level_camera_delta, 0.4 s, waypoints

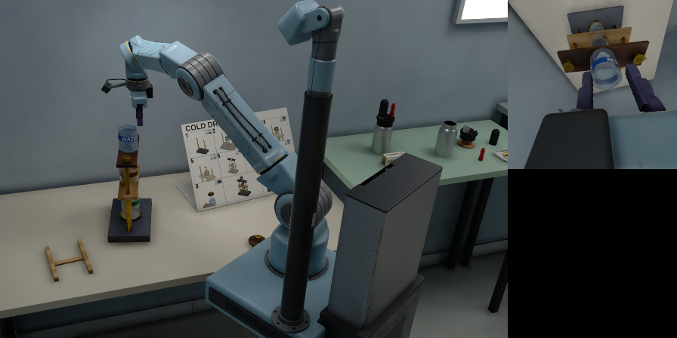R -297 781 1698, 2 100 -3, 23 -3 -97, 44. Base. Camera 1159, 3 49 87, 100 -6 0

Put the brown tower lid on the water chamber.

R635585465485453508490 B500500500
